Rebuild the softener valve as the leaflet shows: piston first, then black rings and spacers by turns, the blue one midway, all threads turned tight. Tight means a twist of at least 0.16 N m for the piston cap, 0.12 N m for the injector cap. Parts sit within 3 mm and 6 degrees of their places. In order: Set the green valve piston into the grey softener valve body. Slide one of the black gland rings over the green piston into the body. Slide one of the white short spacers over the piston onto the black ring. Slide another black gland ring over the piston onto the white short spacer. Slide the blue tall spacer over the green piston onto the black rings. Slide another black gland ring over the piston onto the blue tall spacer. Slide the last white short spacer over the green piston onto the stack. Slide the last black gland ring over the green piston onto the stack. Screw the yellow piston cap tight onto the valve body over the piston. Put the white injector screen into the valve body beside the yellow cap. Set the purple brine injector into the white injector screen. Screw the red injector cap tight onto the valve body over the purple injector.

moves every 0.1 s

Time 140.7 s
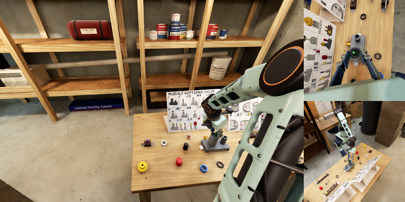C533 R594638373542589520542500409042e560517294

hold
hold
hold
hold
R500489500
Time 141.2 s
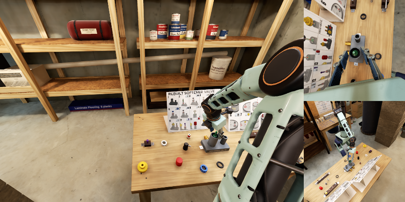C533 R594638373542589520542500409050e560517294

R499477498
R494469490500504501500
R488471482500510502503
R482492474499514503500
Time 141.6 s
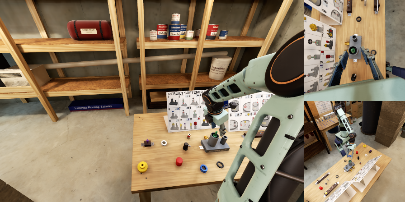C533 R591626368542590516533501406052e554512287

R479514467499517503505
R478526465499518503500
R476528465499518503500e499501504
R477530466499518503500
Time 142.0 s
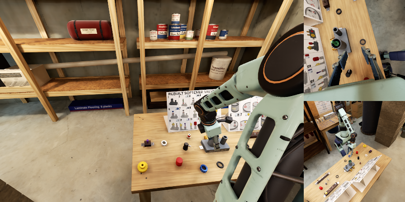C533 R581637353540591504507502400055e551511286

R479532468499518503504
R480534471499518502500
R482534473499517502500
R486528479499514502500
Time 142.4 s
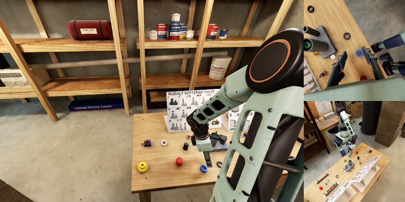C533 R572651340537593493481501402059e552514293

R491519486499510501500
R495510492
hold
hold
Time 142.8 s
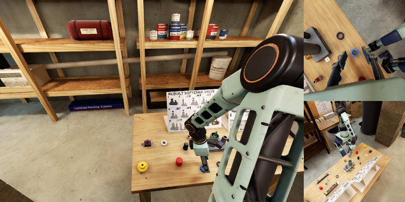C533 R570655337536593490475500403059e552516297

hold
R500508501500500500495
R501516502500500500491
R501520502
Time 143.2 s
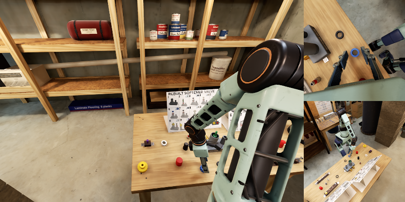C533 R571660338536593490474500403050e554518300

R500519500
R500515500
R500509500
hold
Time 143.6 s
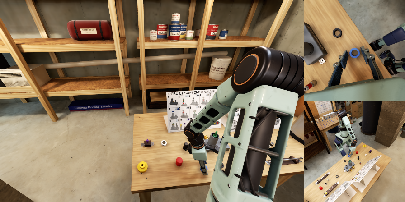C533 R571665338536593490475500403050e555522306

hold
hold
R500500500500500500460
R500500500500500500460
R500500500500500500460
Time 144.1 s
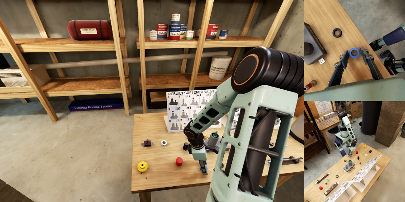C533 R571665338536593490475500403040e555522306

R500500500500500500460
hold
hold
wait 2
R502489502500499500500
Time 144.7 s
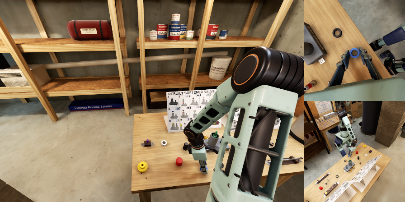C533 R571665338536593490475500403036e555522306

R505477506500496500500
R510466514500490501500
R515460523500485501500
R518458527500483501500
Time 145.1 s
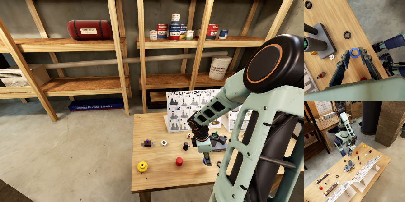C533 R575652344536593496488500401036e553515295

R520459530500482501500e502490475
R521461532500482500500
R523463533500482499500
R523464534501482499500
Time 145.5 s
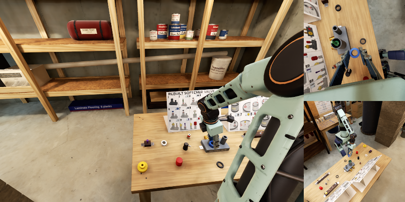C533 R584634358536593505516500401036e554512286

R523466534501483499500
R522480533501483499500
R521496531500484499500
R513515519501490499500
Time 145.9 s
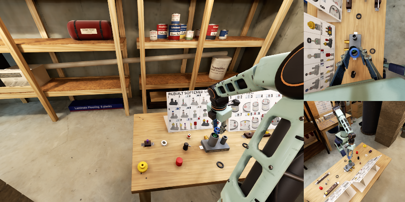C533 R594625372534593514540500408036e560514287

R505528507
R500526501
R499517500
R499508499
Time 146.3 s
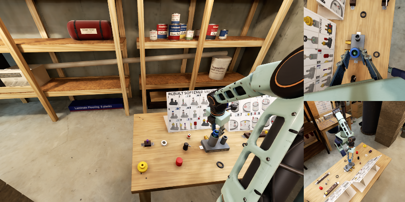C533 R595634374534593516543500410036e563517292

hold
hold
hold
R500502500
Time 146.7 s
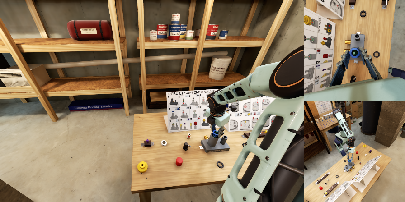C533 R595635374534593516543500410036e563517292

R499505500
R499506500
R500505500500500500513
R500503500
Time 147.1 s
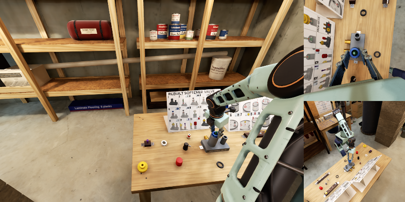C533 R595637374534593516543501410041e564518293

R500502500
hold
hold
hold
R500489500
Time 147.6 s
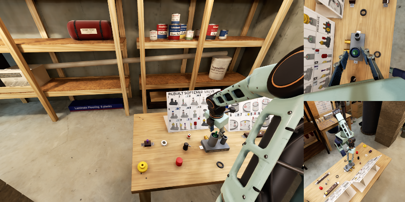C533 R595637374534593516542500409050e564518293

R500477500
R501464497500502500500e493490484
R501461492499505500504e490488481
R502480476499507500500e486488480
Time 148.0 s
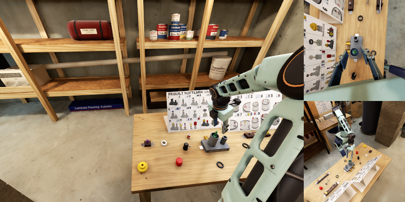C533 R595623371535593515538500408051e560514287

R503505460500509500506e485489481
R504522455500510500500
R503529459500509500500
R502537468500509500500
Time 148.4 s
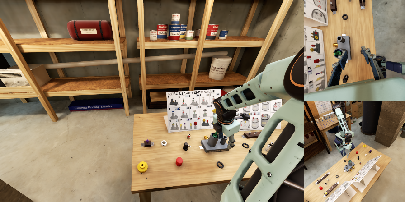C533 R597633352537593510525501403056e555511281

R501544476499509500504
R501548482499509500500
R501545485500508499500
R500535488500506499500
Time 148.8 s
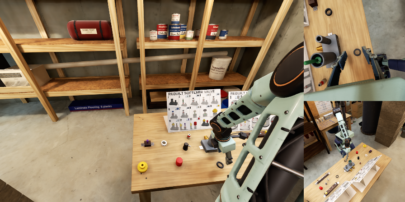C533 R597653344538592505512500401060e561516290

R500524492500504500500
R500512496500503500500
hold
R500500500500500500500
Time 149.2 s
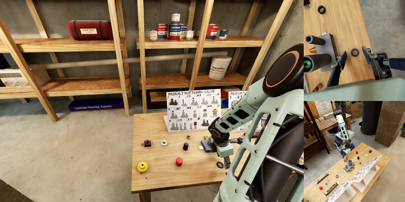C533 R597658343538592503509500400060e562518295

hold
R500501500500500500493e504501498
R501508501
R501516501500500500491
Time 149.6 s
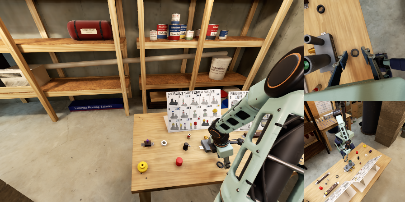C533 R597660343538592503509500400051e564519295

R500519502
R500517501
R500513500
R500509500
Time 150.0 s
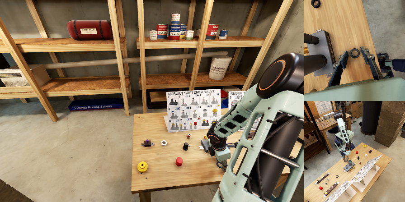C533 R597667343538592503509500400049e566524301

hold
R500502500
hold
hold
R500500501500500501495
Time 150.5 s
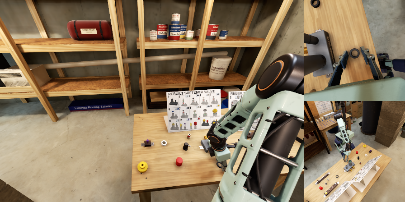C533 R598667343538592503509500400049e567524302

R500498501500500501490
R500497500500500500490
R500498500500500499460
hold
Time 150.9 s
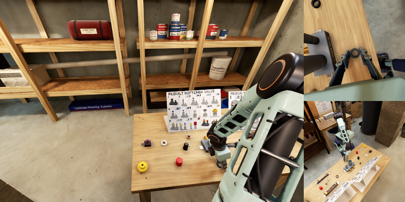C533 R597667344538592503509500400037e566524301

hold
hold
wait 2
R500490501500499500500
R500479502500498500500
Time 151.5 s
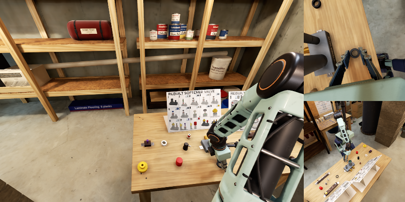C533 R597665344538592504509500400036e565523300

R500466506500495500500
R500457512500493501500
R499453514500492501500
R499453515499491500500
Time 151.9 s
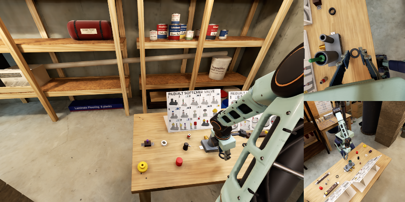C533 R597647348537593508519501402036e560514288

R499453518499491500500
R499457523500491500500
R499464532500490500500
R498474539500491500500e509504505
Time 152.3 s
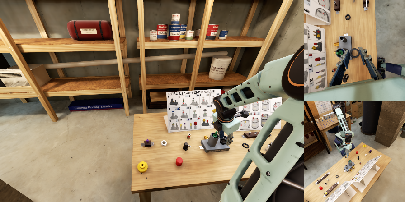C533 R596628358536593513533500406036e555511281

R497490542500492500500e517510516
R498507537501493499500e518514522
R498520524501495499500
R499526509
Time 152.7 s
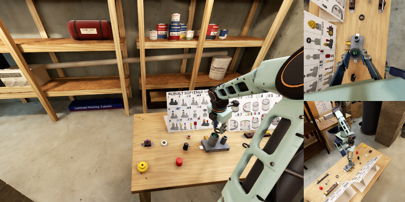C533 R595629373535593515542499409036e562516289

R500523501
R500516499
hold
R500502500
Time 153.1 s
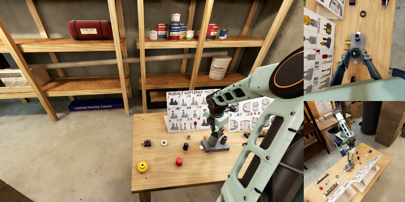C533 R595636374535592516542500409036e564518293

hold
hold
R500503499
R500505499500500500514
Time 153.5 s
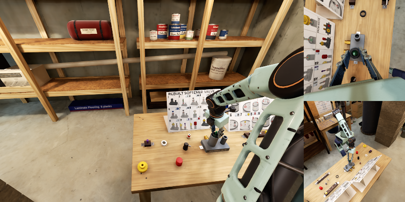C533 R595637374535592516542500409036e564518293

R500504500
hold
hold
hold
hold
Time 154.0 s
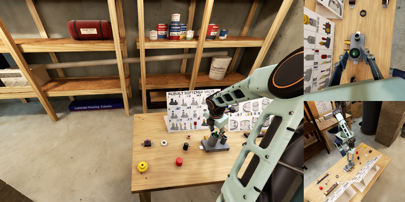C533 R595638374535592516542500409050e564519294

R500489500
R498476500500499500500
R487468501500496500500
R473469502500494500503
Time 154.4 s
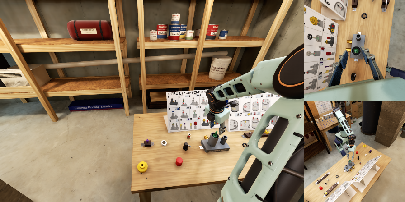C533 R591627374534592518546501411050e561515289

R460485504499491500500
R453505505499489501500
R452518506500489501500
R451523505500489500500
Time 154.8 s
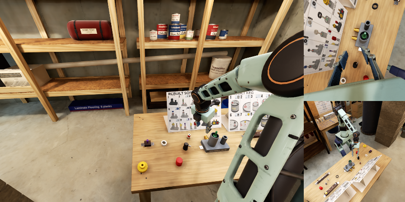C533 R571630376531592523559500419053e555513289

R451525506500489500500
R451525506500489501504e497507519
R451524505500489501500e497508520
R452524505500489501503
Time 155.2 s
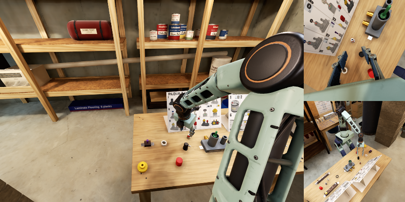C533 R549641379526592527572500430058e552516297

R452524504501489500500
R452525502501488500500
R452525501501488500500
R455524500501490500500
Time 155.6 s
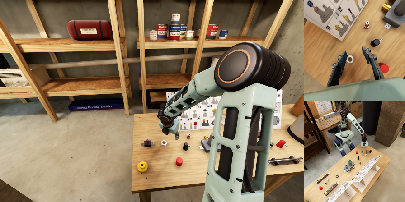C533 R528652380522592533583500444058e546521307

R465519500500492500500
R475513500500494500500
R488506500
hold
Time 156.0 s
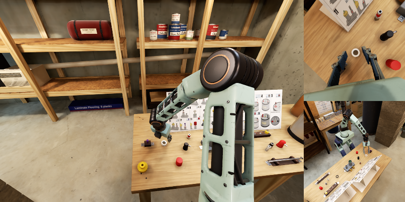C533 R519657380520592534586500450058e542524314

R500500500
R500500500
R500501500500499500496e504501501
R501507500
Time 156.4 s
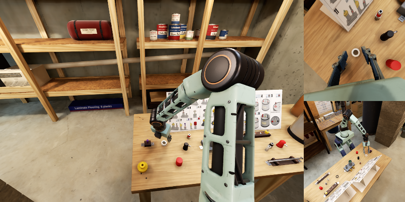C533 R519657380520592534587500450054e542524314

R501514500500500500494
R500519500
R500518500
R500514499
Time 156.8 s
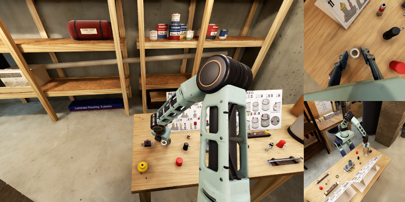C533 R519665380520592534587500450050e542528319

R499508500
R500503500
hold
hold
R500500500500500500460
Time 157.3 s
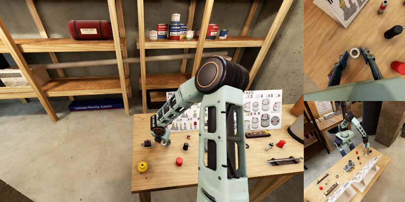C533 R519666380520592534587500450050e541530320

R500500500500500500460
R500500500500500500460
R500500500500500500460
hold
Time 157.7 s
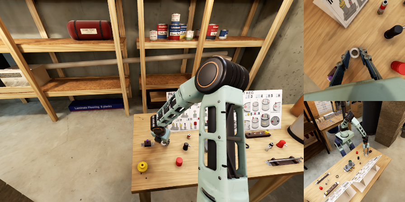C533 R519666380520592534587500450036e541530320

hold
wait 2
R505490500500501500500
R512480500500503500500
R526473499500506501500
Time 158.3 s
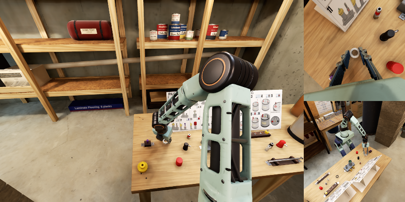C533 R523660380521592534585500447036e542527317

R539472500499509501500
R546470500499511501500e520485473
R547470499499511500500
R547470498499511499500
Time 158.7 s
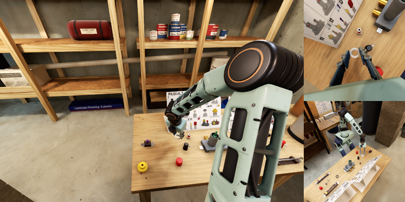C533 R543647379525592529576501434036e550519304

R547471497500511499500
R546472495500511499500
R547471494500511499500
R547471495500511499500
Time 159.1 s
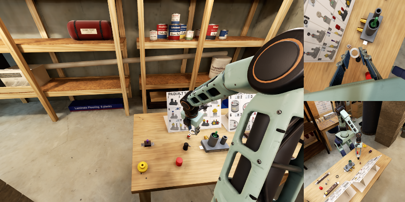C533 R564634377530592525564500423036e553514293

R548471495500511500500
R547472494500512500500
R547475495500512499500
R547490495500511498500e513504498
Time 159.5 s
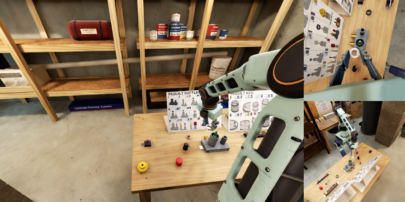C533 R585623375533592519549500413036e555512286

R544508496500510498500
R529524498500506499500
R512531500
R502525500501500499500
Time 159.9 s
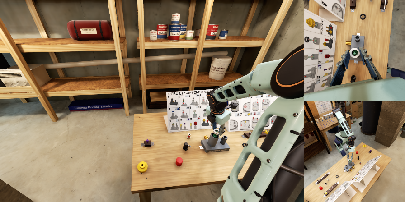C533 R595633374536592516543500410036e562516291

R499517500
R499508499
hold
hold
R500501500
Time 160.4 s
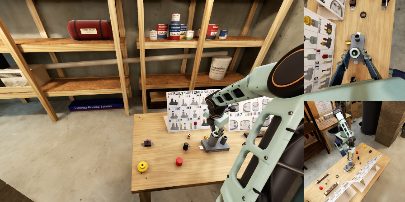C533 R595636374536592517543500410036e563517293

R500503500
R500504500
R500504500500500500514
hold
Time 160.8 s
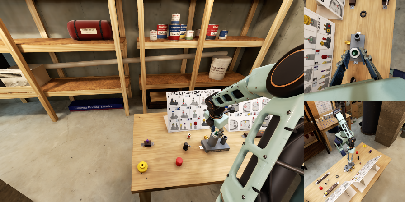C533 R595638374536592517543500409039e563518293

R499501500
hold
R500500500
hold
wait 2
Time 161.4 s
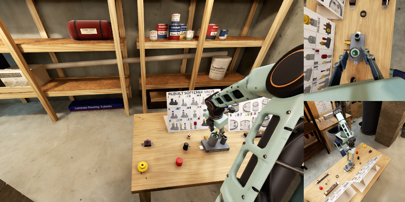C533 R595638374536592517543500410050e563518293

R500489500
R502477500
R513469500500502500500
R525471501500504500503
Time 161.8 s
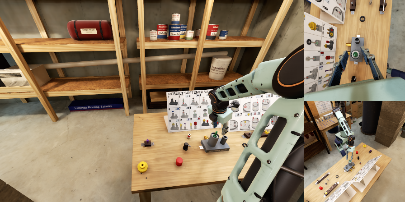C533 R599628374536592517541500409050e562516290

R537490501500505499500
R543512501500505499504
R545525502500505499500
R544528502500506499500
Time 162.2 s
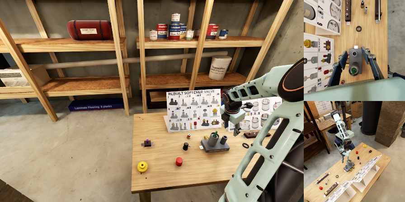C533 R617633374538591513533500406054e569520292

R544529502501506498500e527523515
R544529502501505498504e526524513
R544530501501505498500
R544530502501505498500
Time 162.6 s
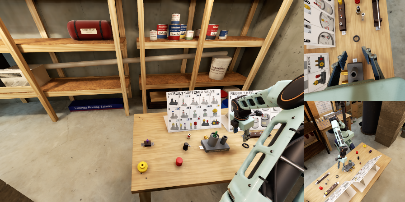C533 R637646375541591510525500403058e580531299

R543529502501506498500
R541528501501505498500
R532522501501504499500
R523515500501503499503
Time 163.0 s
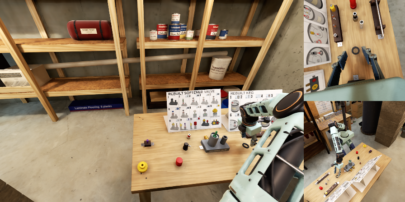C533 R653656375542590508518500402058e589543304

R511507500
R503503500
hold
hold
